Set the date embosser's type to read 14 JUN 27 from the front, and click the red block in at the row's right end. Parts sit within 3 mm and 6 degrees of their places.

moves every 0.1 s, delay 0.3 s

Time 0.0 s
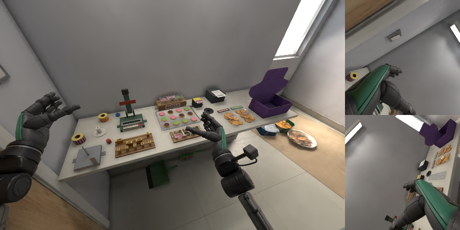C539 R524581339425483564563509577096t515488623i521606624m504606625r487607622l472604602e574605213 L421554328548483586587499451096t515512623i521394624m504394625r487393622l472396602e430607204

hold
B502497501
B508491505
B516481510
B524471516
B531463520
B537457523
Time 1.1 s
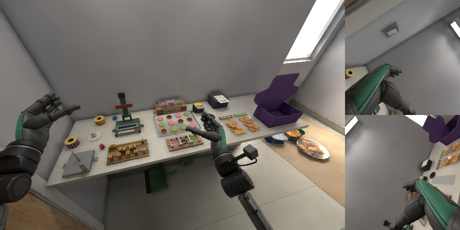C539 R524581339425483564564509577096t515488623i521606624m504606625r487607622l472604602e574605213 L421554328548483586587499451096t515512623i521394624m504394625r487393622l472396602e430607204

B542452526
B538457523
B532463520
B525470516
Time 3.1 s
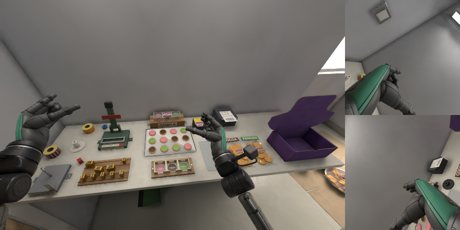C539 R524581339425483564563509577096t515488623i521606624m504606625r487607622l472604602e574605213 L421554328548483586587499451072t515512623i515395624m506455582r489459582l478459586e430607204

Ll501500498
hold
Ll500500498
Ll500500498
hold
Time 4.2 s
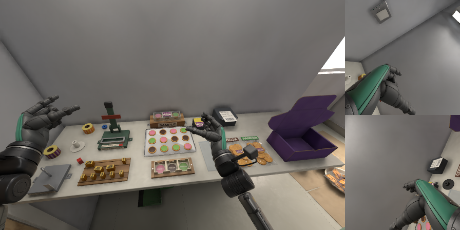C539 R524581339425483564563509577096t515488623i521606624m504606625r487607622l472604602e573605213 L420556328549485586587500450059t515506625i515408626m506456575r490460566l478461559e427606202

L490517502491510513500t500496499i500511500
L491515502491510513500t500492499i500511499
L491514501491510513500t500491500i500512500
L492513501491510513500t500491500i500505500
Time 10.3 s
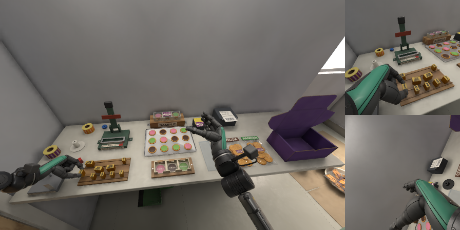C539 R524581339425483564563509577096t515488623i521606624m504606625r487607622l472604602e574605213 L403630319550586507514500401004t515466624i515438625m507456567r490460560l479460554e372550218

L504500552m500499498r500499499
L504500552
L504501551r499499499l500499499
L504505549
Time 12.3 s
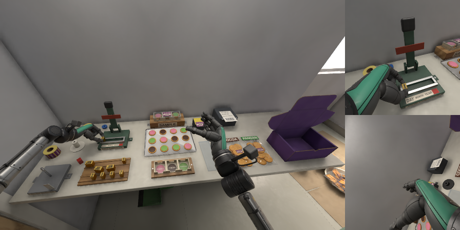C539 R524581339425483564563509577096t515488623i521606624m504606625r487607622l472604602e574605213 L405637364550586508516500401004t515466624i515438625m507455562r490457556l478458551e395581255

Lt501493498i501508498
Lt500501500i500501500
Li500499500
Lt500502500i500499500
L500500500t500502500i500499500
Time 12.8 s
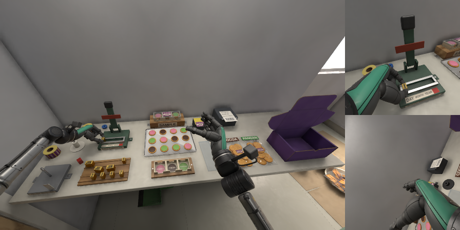C539 R524581339425483564563509577096t515488623i521606624m504606625r487607622l472604602e574605213 L405637364550586508516500401005t515466624i515437625m507455562r490457556l478458551e395581255

Lt500502500i500499500
Li500499499
Lt500501500
Li500499500
Lt501502500i500500501m500501504r500502504l500501503
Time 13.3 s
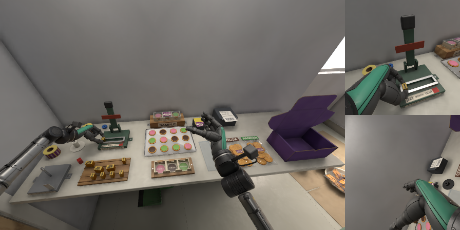C539 R524581339425483564563509577096t515488623i521606624m504606625r487607622l472604602e574605213 L405638364550586508516500401009t514469624i515435626m507455562r490457556l478458551e396581255

L500493499t501503500m500502507r500501503
L500483499m499501508r500502507l501502506
L505478488r500501504
L514482470501500499500m500500505r500500504l500500503
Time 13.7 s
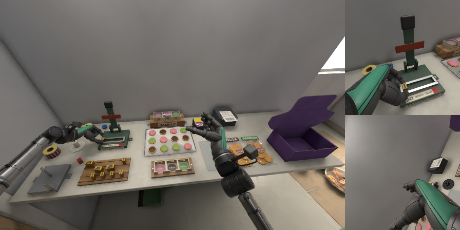C539 R524581339425483564563509577096t515488623i521606624m504606625r487607622l472604602e574605213 L405637364550586508516500401011t515471624i515434626m507456566r490458558l478459553e395581255

L521491454501500498500m500500502r500500502l500500502
L524496448500501496500m500500502r500500502
L524499447500501495500e478483453
L524501447500501494500m500500501r500501501l501500501e479476457
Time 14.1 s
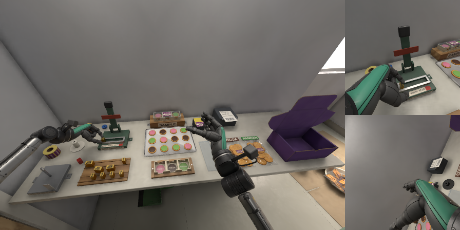C539 R524581339425483564563509577096t515488623i521606624m504606625r487607622l472604602e574605213 L410630354551586509516501401012t515472624i515434626m506457573r490459564l478460558e387579242

L525504448500501494500m500500501r500501501
L524507449500501495500
L521510455r500500501
L517512465500501498500
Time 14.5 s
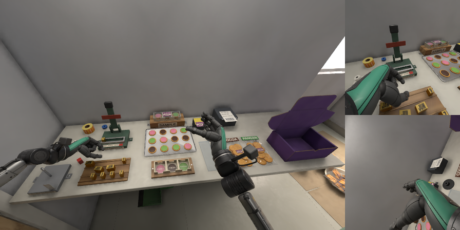C539 R524581339425483564563509577096t515488623i521606624m504606625r487607622l472604602e574605213 L420630333556582509515500401012t515472624i515434626m506457574r490460565l479461559e379570224

L511509479
L505505491
hold
hold
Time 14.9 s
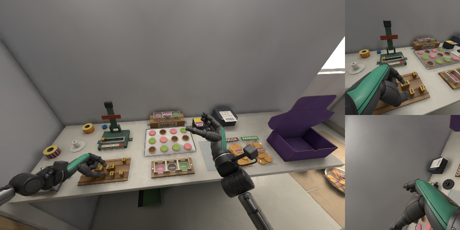C539 R524581339425483564563509577096t515488623i521606624m504606625r487607622l472604602e574605213 L427634318559581509515500401012t515472624i515434626m506457574r490460566l479461560e375562217

hold
L500505497
L500510495
L500514496
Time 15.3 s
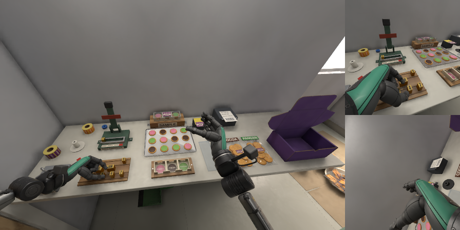C539 R524581339425483564563509577096t515488623i521606624m504606625r487607622l472604602e574605213 L427634317559580509514500401012t515472624i515434626m506457574r490460566l479461560e375562217

L500514499
L503511504
L508507507
L511503508
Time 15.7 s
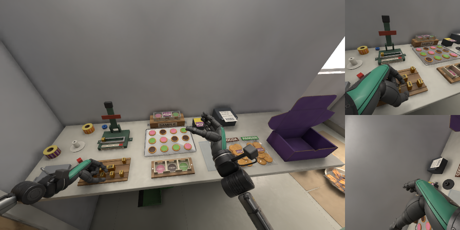C539 R524581339425483564563509577096t515488623i521606624m504606625r487607622l472604602e574605213 L427639316559580508514500401012t515472624i515434626m506457574r490460566l479461560e377565216

L512500506
hold
L503499501i500499499
hold
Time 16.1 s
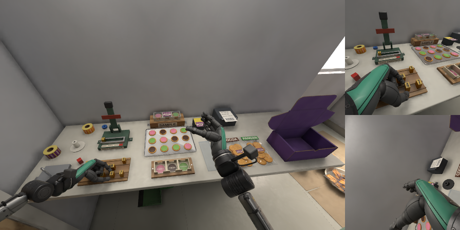C539 R524581339425483564563509577096t515488623i521606624m504606625r487607622l472604602e574605213 L431641319559580508514500401011t515472624i515435626m506457574r490460566l479461560e379571217

L500500500i499498500
hold
hold
hold
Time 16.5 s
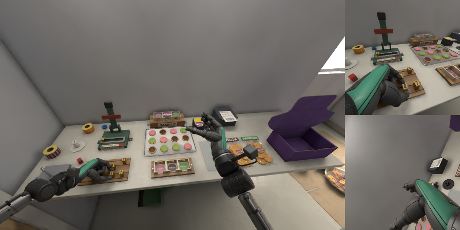C539 R524581339425483564563509577096t515488623i521606624m504606625r487607622l472604602e574605213 L432641319559580508514500401012t515472624i515435625m506457574r490460566l479461560e380572217

hold
Lt500496500i501505500
hold
Li501505500
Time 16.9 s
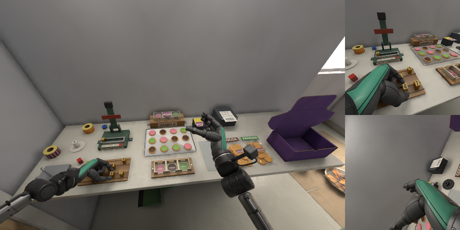C539 R524581339425483564563509577096t515488623i521606624m504606625r487607622l472604602e574605213 L432641319559580508514500401012t515472624i515434625m506457574r490460566l479461560e380572217

Lt500497500i500505500
Lt500501500i500502499
Lt500495499i500507498m500500499r500500499l500500499
Lt501488497i502511496m500500497r500500497l500500497
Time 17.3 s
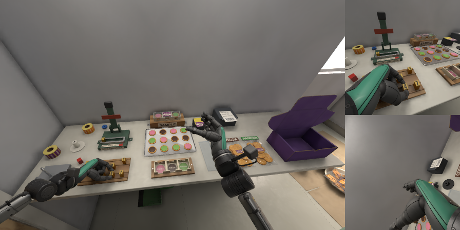C539 R524581339425483564563509577096t515488623i521606624m504606625r487607622l472604602e574605213 L432641319559580508514500401007t515469624i516438626m506457574r490460566l479461560e380572217

Lt501484495i502514495
L500495500m500500497r500500497l501500497
L501485500t501484495i502514495m500500497r500500497
L499475504t502485495m500500497r500500497l501499498
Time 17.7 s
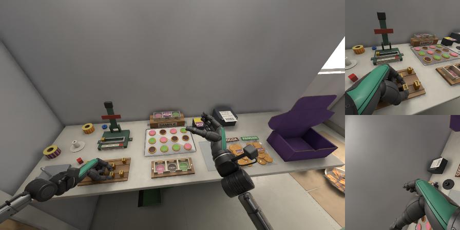C539 R524581339425483564563509577096t515488623i521606624m504606625r487607622l472604602e574605213 L432641319559580508514500401005t515468624i516440625m506456572r490460564l479461557e380572217

L495467511m500500497r500500497l500500498
L488471523m500500497r500500497l500500498
L482483536
L478495544m500500497r500499498l500499498
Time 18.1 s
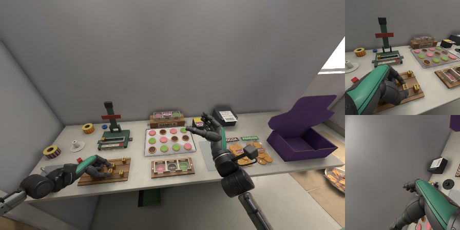C539 R524581339425483564563509577096t515488623i521606624m504606625r487607622l472604602e574605213 L431632321559580509515500401004t515468624i516440625m507456568r490460560l479460554e378568218

L476499547
L476500548
L476500548m500499498r499499499l500499499
L476500546
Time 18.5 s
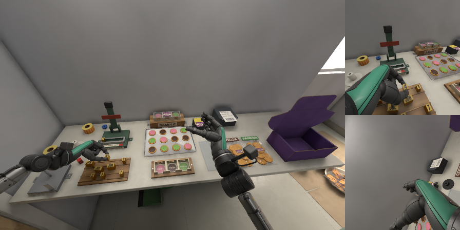C539 R524581339425483564564509577096t515488623i521606624m504606625r487607622l472604602e574605213 L423628337559580508514500401005t515468624i516440625m507456565r490459558l479459552e381575228

L476500545500499501500
L480501539r500499499
L485501531
L490500519
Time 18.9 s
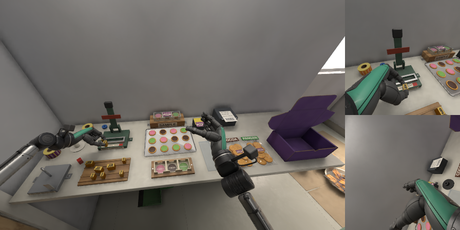C539 R524581339425483564564509577096t515488623i521606624m504606625r487607622l472604602e574605213 L413628356559580508514499401005t515468624i516440625m507455563r490458557l478458551e390581245

L495499508
hold
hold
hold
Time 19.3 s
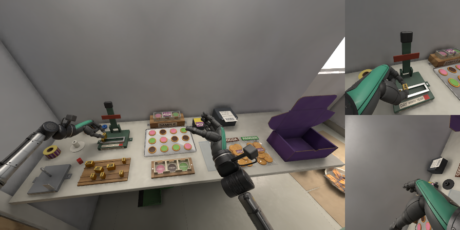C539 R524581339425483564563509577096t515488623i521606624m504606625r487607622l472604602e574605213 L409629365559580508514499401005t515468624i516440625m507455563r490458556l478458551e395580255

hold
L499504499
L499508499
L500511499
L500511500501500500500
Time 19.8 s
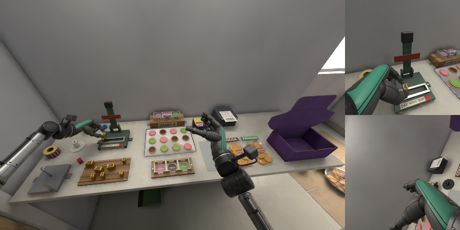C539 R524581339425483564563509577096t515488623i521606624m504606625r487607622l472604602e574605213 L409629365559581508514500401005t515468624i516440625m507455563r490458556l478458551e395580255

L499511500
L499511500
L499511500
L499509500
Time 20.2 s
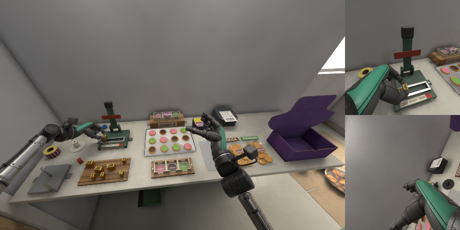C539 R524581339425483564563509577096t515488623i521606624m504606625r487607622l472604602e574605213 L408633365559581509514500401005t515468624i516440625m507455563r490458556l478458551e396582255

L499506499
L499502499
hold
hold
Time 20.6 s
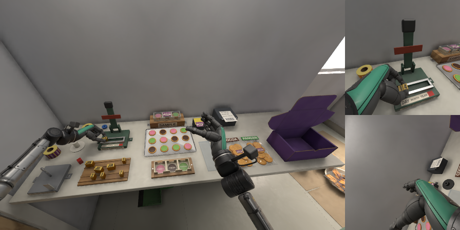C539 R524581339425483564563509577096t515488623i521606624m504606625r487607622l472604602e574605213 L408638365559580509514500401005t515467624i516440625m507455563r490458556l478458551e398583256

Lt501489497i502511497r500499500
Lt500496499i500504499r500499500
Lt500501500i500499500r500501500
Lt500502500r500501500
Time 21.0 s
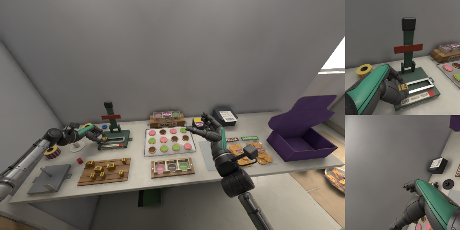C539 R524581339425483564563509577096t515488623i521606624m504606625r487607622l472604602e574605213 L408638365559580509514500401005t515467624i516440625m507455563r490458556l478458551e398583256

Lt500502500i500499500
Lt500502500i500499500
Li500499499
Li500499499
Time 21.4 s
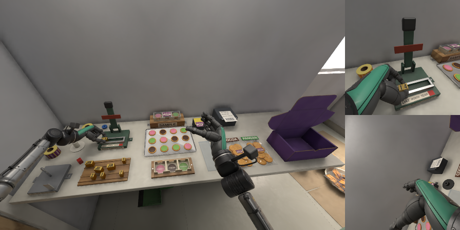C539 R524581339425483564563509577096t515488623i521606624m504606625r487607622l472604602e574605213 L408638365559580509515500401008t515469624i515437626m507455563r490458556l478458551e398583256

hold
hold
L500498500m500500501
L500490500t500501500i500499500m500501505r500502503l501502503
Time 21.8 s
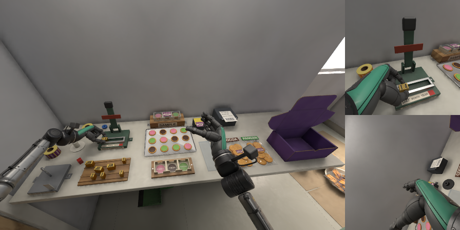C539 R524581339425483564563509577096t515488623i521606624m504606625r487607622l472604602e574605213 L408638365559580509514500401010t515470624i515436625m507455563r490458556l478458551e398583256

L501483498m500500505r500501506l501502505
L505480485500499500500i500499501m500501504r500501505l500502505
L511484470t500501501m500500502l500501502e475495462
L516490458500498499500m500500502r500500502l500500502
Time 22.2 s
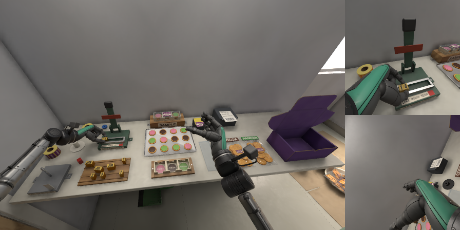C539 R524581339425483564563509577096t515488623i521606624m504606625r487607622l472604602e574605213 L408635365559580509515500401010t515471624i515435625m507456566r490460558l479460553e397582255

L518496453500498499500t500501500m500500502r500500502
L518500451500498499500m499500502r500500502
L518501452499498499500m499500502r500500502l500500502
L518504455499498499500m500500502r500500502
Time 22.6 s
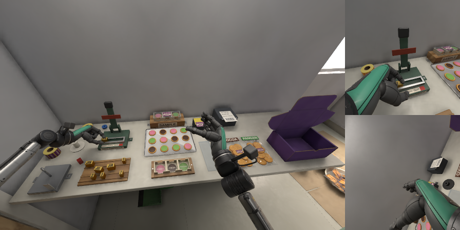C539 R524581339425483564563509577096t515488623i521606624m504606625r487607622l472604602e574605213 L413630352558581510517500401012t515472625i515434626m507456569r490460563l478461557e386579237

L517508458m500500502
L513510466500499499500m500500502l501500501
L509509477m500500502
L505506488m500500502
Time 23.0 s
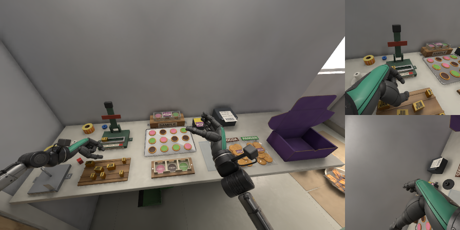C539 R524581339425483564563509577096t515488623i521606624m504606625r487607622l472604602e574605213 L420631333558580512520500402012t515473624i515434626m506456572r490460565l478461559e379571222

hold
hold
hold
hold
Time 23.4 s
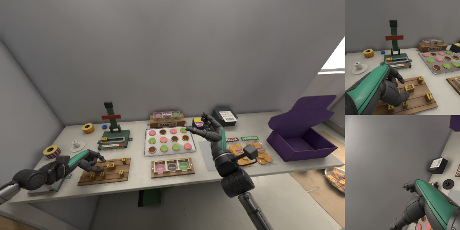C539 R524581339425483564563509577096t515488623i521606624m504606625r487607622l472604602e574605213 L423634325559580513521500402012t515473624i515434626m506457574r490460566l479461560e378568218

L504502503
L508505506500499500500
L511509509500498500500
L511512508500497500500
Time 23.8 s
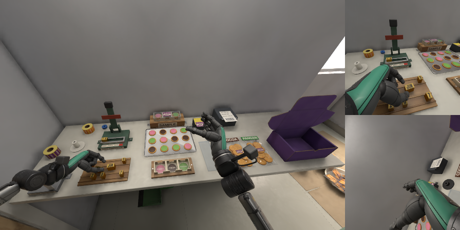C539 R524581339425483564563509577096t515488623i521606624m504606625r487607622l472604602e574605213 L423634325559580513521500402012t515473624i515434626m506457574r490460566l479461560e378569218

L507514505
L502513502
L500508500
hold
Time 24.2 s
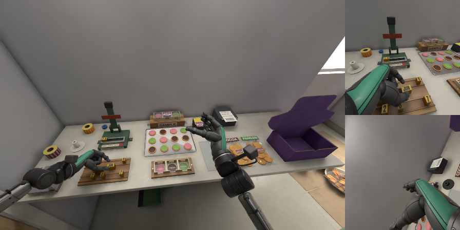C539 R524581339425483564563509577096t515488623i521606624m504606625r487607622l472604602e574605213 L427638328558580514524500403012t515473624i515434626m506457574r490460566l479461560e382577220

hold
hold
Lt500498500i500504499
Lt500496500i500506499
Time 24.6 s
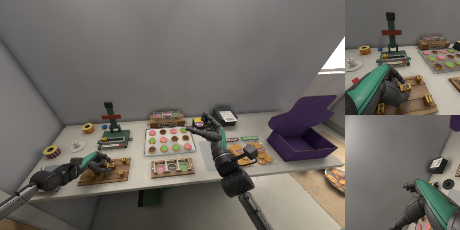C539 R524581339425483564563509577096t515488623i521606624m504606625r487607622l472604602e574605213 L427641328558580514524500403012t515473624i515434626m506457574r490460566l479461560e383578220

Lt500496500i500505500
Lt500496500i500504500
Lt500500499i500501500
Lt501494498i501506498m500500499r500500499l500500499
Lt501488497i502511496m500500497r500500497l500500497
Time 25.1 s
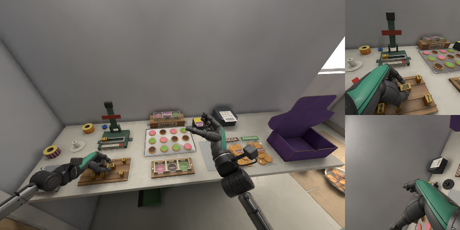C539 R524581339425483564563509577096t515488623i521606624m504606625r487607622l472604602e574605213 L427641328558580514524500403007t515470624i515438626m506457574r490460566l479461560e383578220

Lt501485496i502514495
L500498500m500500497r500500497l501500497
L500490500t501486496i502514495m500500497r500500497
L500480502m500500497l501499498
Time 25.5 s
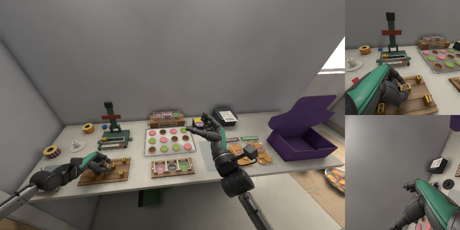C539 R524581339425483564563509577096t515488623i521606624m504606625r487607622l472604602e574605213 L427641328558580514524500403005t515468624i516440625m506456572r490460564l479461558e383578220

L498471508m500500497r500500497l500500498
L494467517500501500500
L489476530500502500500m500500497r500499497l500500498
L485490542500503500500
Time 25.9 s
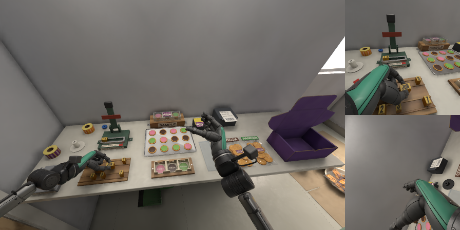C539 R524581339425483564563509577096t515488623i521606624m504606625r487607622l472604602e574605213 L427636329558580514524500403005t515468624i516440625m506456569r490460561l479460555e381575220

L483498548500504500500m500500497l500499498
L483500549500505500500m500500497r499499499
L484500547500505500500
L485500544
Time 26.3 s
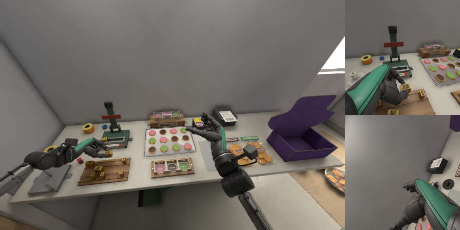C539 R524581339425483564564509577096t515488623i521606624m504606625r487607622l472604602e574605213 L422629342559580512521499402005t515468624i516440625m507456566r491459558l479460553e385579232

L487500536501501501500t502486496m500499499r500499499l500499499
L491500526501501501500
L495500513
hold
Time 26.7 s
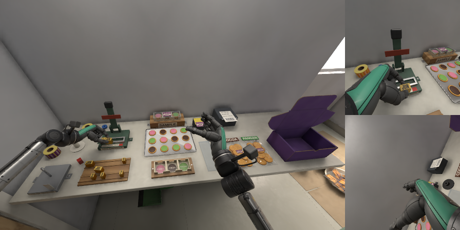C539 R524581339425483564564509577096t515488623i521606624m504606625r487607622l472604602e574605213 L416629361560580508515499401005t515468624i516440625m507456563r490458557l478460552e394582251

L499500500
hold
hold
L499505500500499500500
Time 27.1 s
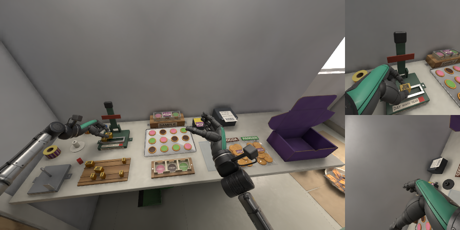C539 R524581339425483564563509577096t515488623i521606624m504606625r487607622l472604602e574605213 L414629366560580508514500401005t515468624i516440625m507455563r490458556l478459551e396582254

L499511500499498500500
L500514500
L500514500
L499514500
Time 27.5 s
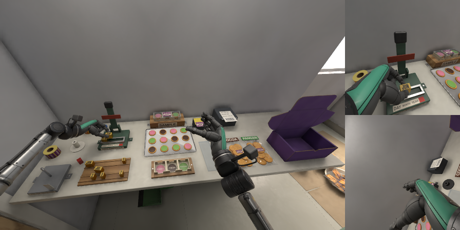C539 R524581339425483564563509577096t515488623i521606624m504606625r487607622l472604602e574605213 L414631366559580509515500401005t515468624i516440625m507455563r490458556l478459551e396582255

L498513500
L499508500
hold
hold
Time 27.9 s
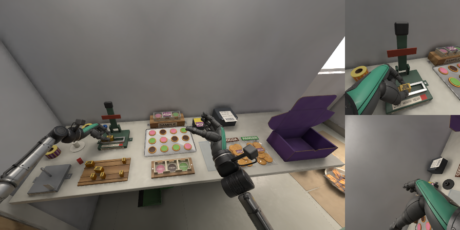C539 R524581339425483564563509577096t515488623i521606624m504606625r487607622l472604602e574605213 L414637366559580509516499401005t515468624i516440625m507455563r490458556l478459551e399584256

L499500499t502489497i502511497r500499500
Lt501496499i501504499r500499500
Lt500501500i500499500r500501500
Lt499501500r500501500
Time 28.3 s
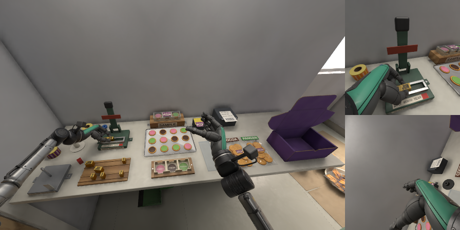C539 R524581339425483564563509577096t515488623i521606624m504606625r487607622l472604602e574605213 L414638366559580509516499401006t516468624i516440625m507455563r490457556l478459551e399584256

Lt499502500i499498500
Lt500502500i500498500
Lt500502500
Li500498500m500500502r500501502l500501501
L501498500t500501500m500503504r500503503l501502505
L501488499m500500505r500501506l500501504
L500479496i500499500m500500504l500501503
L496479479m499500507r500500503l500500502
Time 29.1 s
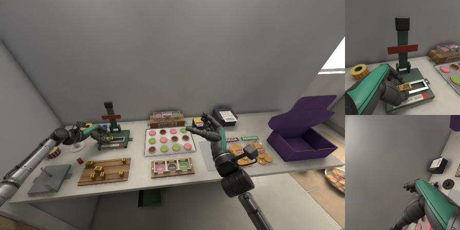C539 R524581339425483564563509577096t515488623i521606624m504606625r487607622l472604602e574605213 L413638366559580509516499401011t515472624i516436625m507455564r490459557l478459552e399584256

L494486460r500500502e471493457
L493493446m500500505r500500502l501500502e468489446
L493497442500501499500r500500502
L493499442500502499500r500500502l500500502
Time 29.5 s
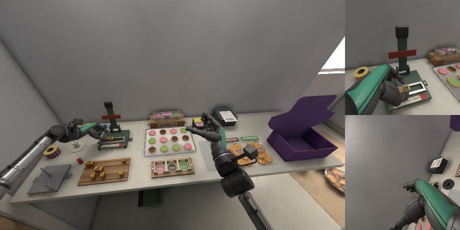C539 R524581339425483564563509577096t515488623i521606624m504606625r487607622l472604602e573605212 L413631360559580509516499401011t515472624i516434625m506457571r490460563l478461556e391582246

L493500443r500500502l500500502
L493504444500501500500
L493507447500501500500
L495509457
